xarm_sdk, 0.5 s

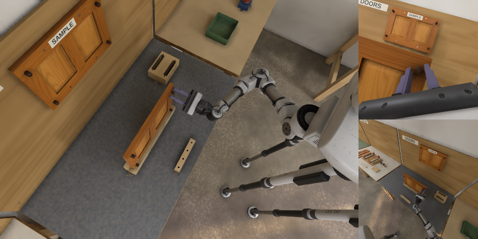R 775 213 253, 90 33 29, 15 -85 50, 30. Base. Camera 518 635 1143, 16 -35 -92, -78 -62 9
arm.set_servo_cartesian([775.1, 212.7, 252.9, 60.0, -54.7, 135.4])
arm.set_gripper_position(228)
base.move(0.0, 0.0, 0.0)

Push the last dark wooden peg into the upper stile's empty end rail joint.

arm.set_servo_cartesian([710.6, 201.5, 219.1, 60.0, -54.7, 135.4])
arm.set_gripper_position(537)
base.move(0.1, 0.0, 0.0)
